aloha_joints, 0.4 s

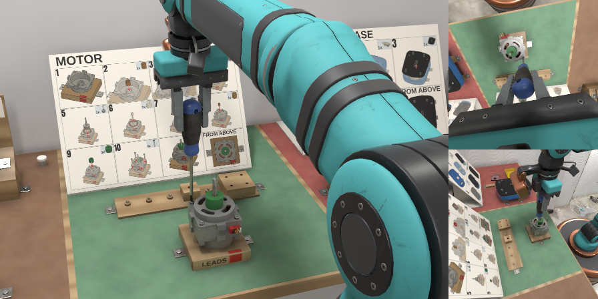R joints 8 -10 99 0 90 -1, 552 -69 256, 1 0 -100, 12 99 0, 33. Camera -180 280 655, 76 -43 -49, -48 -88 2
[0.139, -0.169, 1.735, -0.001, 1.568, -0.018, 0.30]

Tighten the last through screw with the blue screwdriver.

[0.151, -0.165, 1.732, 0.001, 1.570, -1.058, 0.01]
